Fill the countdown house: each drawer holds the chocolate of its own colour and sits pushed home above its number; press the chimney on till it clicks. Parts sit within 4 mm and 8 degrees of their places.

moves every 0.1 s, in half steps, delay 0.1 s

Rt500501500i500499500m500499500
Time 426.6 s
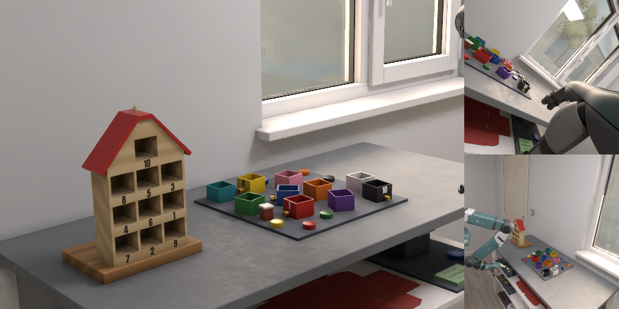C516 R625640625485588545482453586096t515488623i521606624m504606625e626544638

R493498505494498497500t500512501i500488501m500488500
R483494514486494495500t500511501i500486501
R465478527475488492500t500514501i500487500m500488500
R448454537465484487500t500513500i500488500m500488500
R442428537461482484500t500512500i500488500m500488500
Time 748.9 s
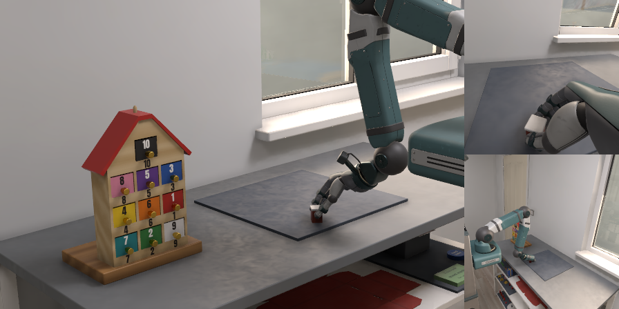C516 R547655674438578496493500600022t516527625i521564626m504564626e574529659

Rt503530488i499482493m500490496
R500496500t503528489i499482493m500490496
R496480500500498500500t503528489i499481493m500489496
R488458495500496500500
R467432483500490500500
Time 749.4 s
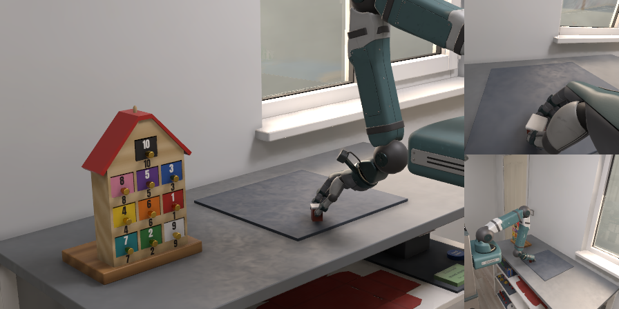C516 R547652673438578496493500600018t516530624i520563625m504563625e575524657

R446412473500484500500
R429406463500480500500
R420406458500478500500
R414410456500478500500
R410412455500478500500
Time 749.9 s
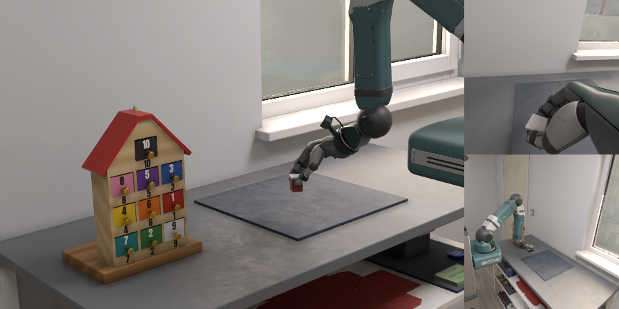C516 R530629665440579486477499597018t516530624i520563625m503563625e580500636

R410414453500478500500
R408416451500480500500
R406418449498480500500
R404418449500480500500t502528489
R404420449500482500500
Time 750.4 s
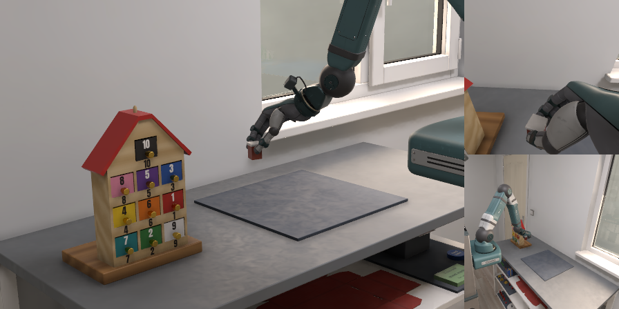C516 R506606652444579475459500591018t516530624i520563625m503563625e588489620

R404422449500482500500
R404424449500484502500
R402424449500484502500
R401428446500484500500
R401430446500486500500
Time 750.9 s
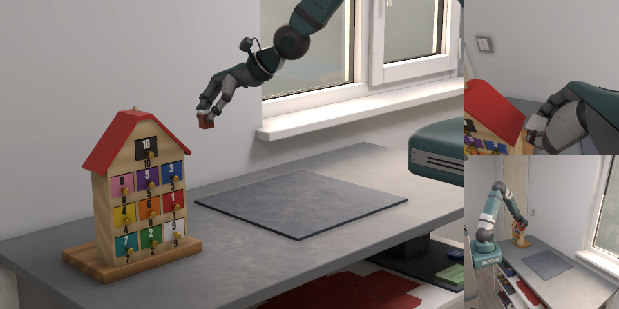C516 R480585639449579467445499583018t516530624i520563625m503563625e587487613

R401432446500486502500
R402438449500488502500
R414452454500490502500
R429468461500492500500t501528489
R456488476500494500500
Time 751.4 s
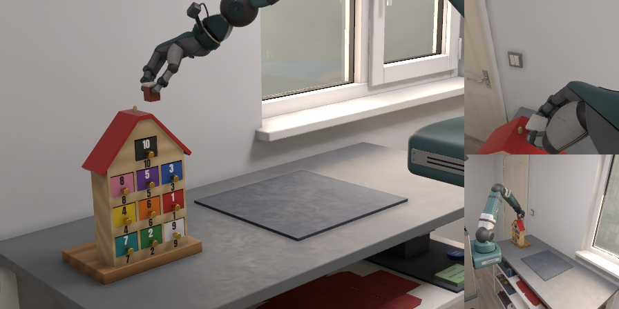C516 R455569625453579461435500576018t515530624i520563625m503563625e578493610

R479504488
R492508495
hold
R500500500500500502500
hold
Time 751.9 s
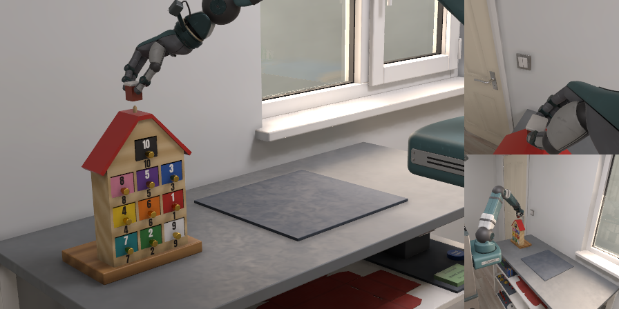C516 R450570623454579460434500575018t515530624i520563625m503563625e575495610

hold
hold
R502504500
R502508500
R502510500
R502510500
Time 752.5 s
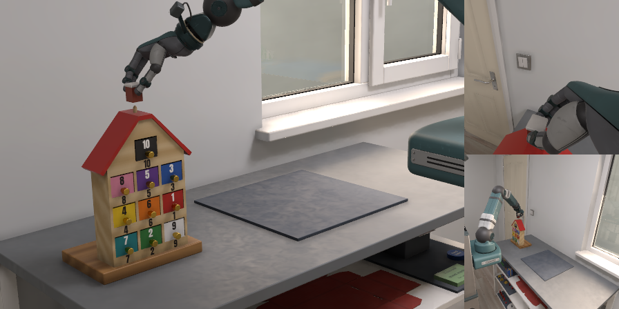C516 R450570623453579460434499575018t515530624i520563625m503563625e575495610

R500512500
R500512502
R500512502
R502510500
R502506500
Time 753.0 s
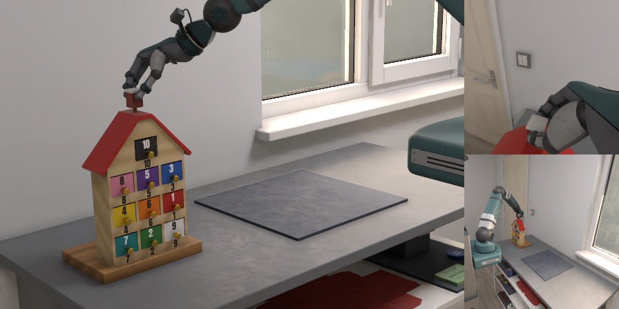C516 R450574623454579460434499575018t515530624i520563625m503563625e574496610

hold
hold
R500500500
hold
R500504500
R500508500
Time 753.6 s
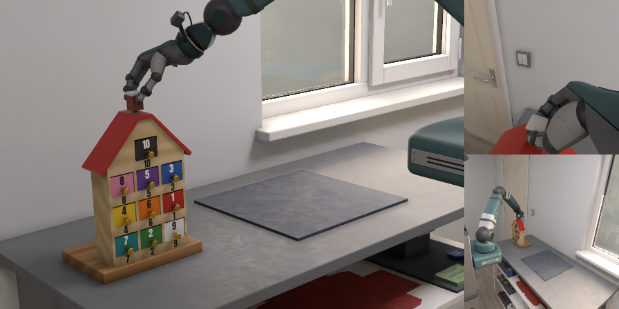C516 R450575623453579460434499575018t515530624i520563625m503563625e574496610

R500512500
R500512500
R502514500498502500500
R502518500
R500522500500500498500
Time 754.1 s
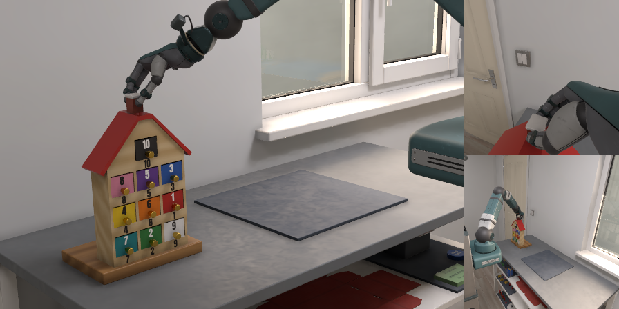C516 R450576623452578460435499576018t515530624i520563625m504563625e573497611

R500526500t500527489m501489495
R500530500
R500532500t503529488m501490496
R498502500500500498500
hold
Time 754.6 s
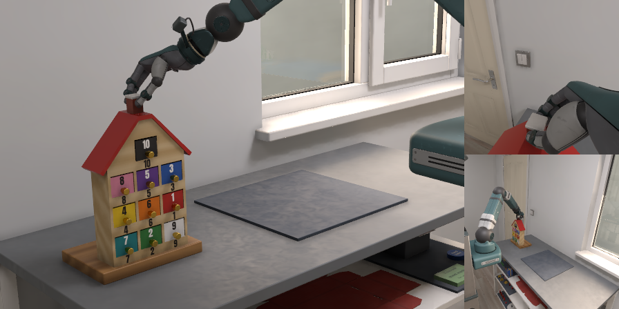C516 R450576623452578460434498575018t517531624i520563625m505564625e573497611

hold
hold
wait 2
R500502498500500498500
R500500498
hold
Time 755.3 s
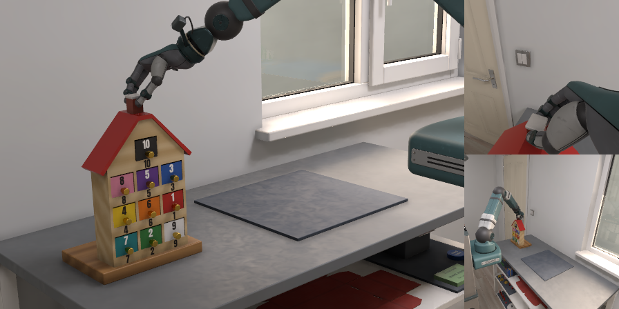C516 R450576623453579460434499575018t516531624i520563625m505563625e573497611

hold
Rt501515495i500490497m500495498
Rt501500500i500499500m500499500
Rt500498500i500502500m500502500
Rt500496500i500504500m500504500
Rt500490500i500510500m500510500
Rt499488500i500513500m500512500
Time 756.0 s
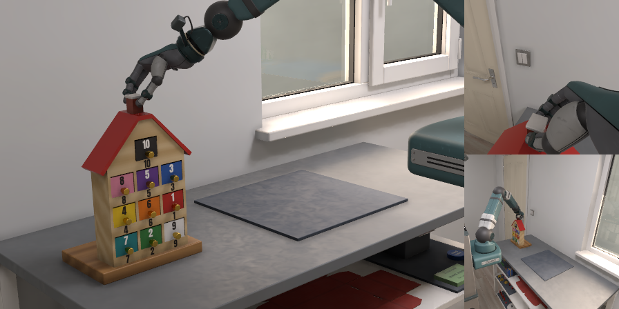C516 R450576622453579460434499575029t516525624i520569626m504569625e573497611

Rt499492500i501508500m500508500
Rm500503500
Ri501499500
hold
R500488500
R500468500
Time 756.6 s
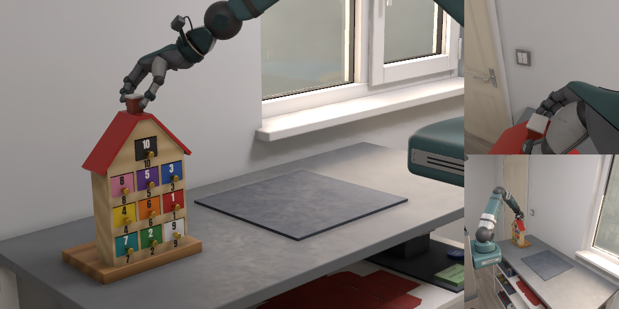C516 R450576623453579460434499575044t515517624i521576626m504577625e573496610

R514448499
R541436496
R561436494
R571448491
R561464492
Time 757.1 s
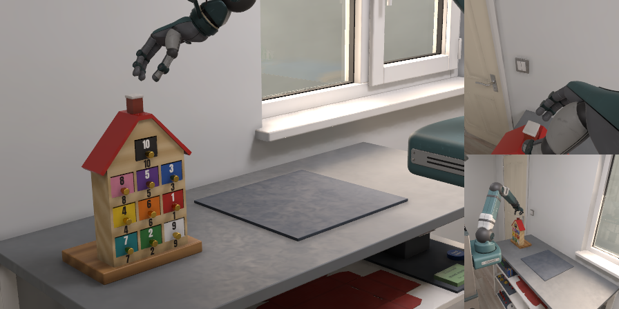C516 R460562622452578460434499576044t515517624i521576626m504577625e583489609

R541478494
R520490498498500498500
R508496499
hold
hold
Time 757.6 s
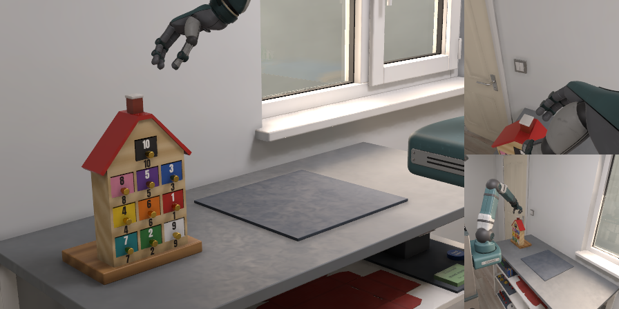C516 R468557621453579460435500576044t515517624i521576626m504577625e593484607

R500500500500500500500
hold
hold
hold
R500500500
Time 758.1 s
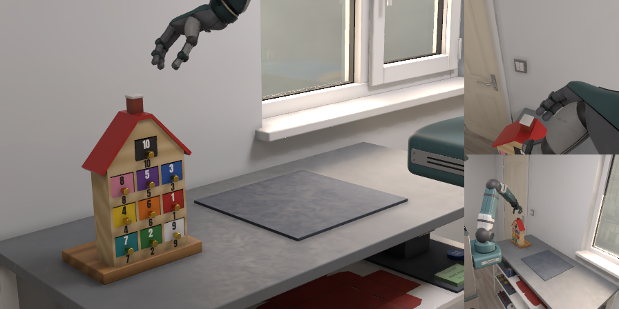C516 R468557621453579460435500576044t515517624i521576626m504577625e593484607

hold
hold
hold
hold
hold
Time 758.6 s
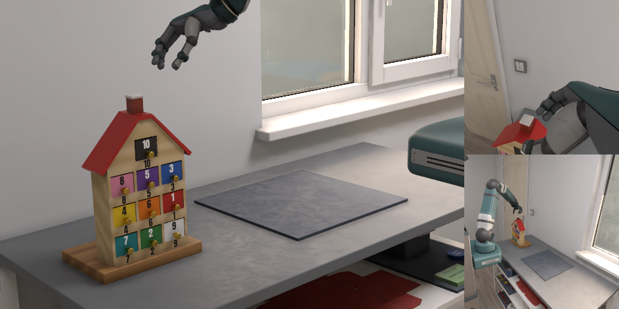C516 R468557621453579460435500576044t515517624i521576626m504577625e593484607

done
